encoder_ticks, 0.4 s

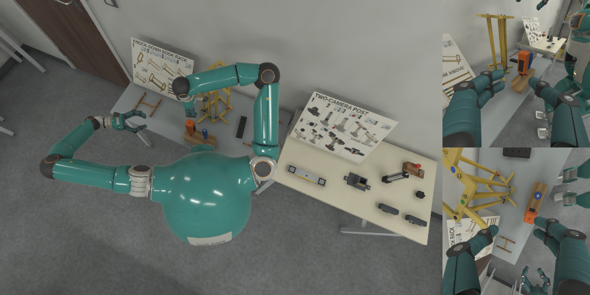R joints 137 40 -86 107 -68 85 103, 375 19 393, 23 -9 -97, -96 16 -24, 59, tips 0 -39 145, 12 37 146, -12 37 147. L joints 52 98 -68 99 3 66 151, 391 290 264, 7 -97 -25, -100 -8 0, 40, tips 0 29 145, 12 -28 146, -12 -27 146. Torso joints 463. Base. Camera -157 -42 1295, 33 -5 -94, -12 -99 1
3606,2501,1067,3267,1270,3013,3220,59,0,-39,145,12,37,146,-12,37,147,2643,3158,1272,3171,2078,2804,3767,40,0,29,145,12,-28,146,-12,-27,146,463,0,0,2048

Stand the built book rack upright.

3667,2628,1107,3349,1241,3082,3054,60,0,-38,145,12,38,146,-12,37,147,2644,3159,1272,3172,2077,2803,3767,40,0,30,145,12,-28,146,-12,-28,146,463,0,0,2048
